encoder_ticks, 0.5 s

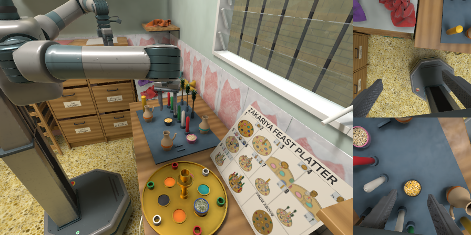R joints 93 39 -109 105 -93 73 22, 587 -203 114, 0 0 -100, -70 71 0, 67. L joints 114 47 -96 135 -71 87 -93, 415 197 325, 0 0 -100, 0 -100 0, 128. Torso joints 804. Base. Camera 204 -938 633, 42 70 -57, 86 -51 0
3103,2490,809,3244,993,2876,2294,67,3340,2583,960,3586,1244,3039,989,128,804,0,0,2048

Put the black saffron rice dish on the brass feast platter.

3016,2468,779,3194,916,2805,2295,67,3334,2583,956,3590,1235,3034,992,128,810,0,0,2048
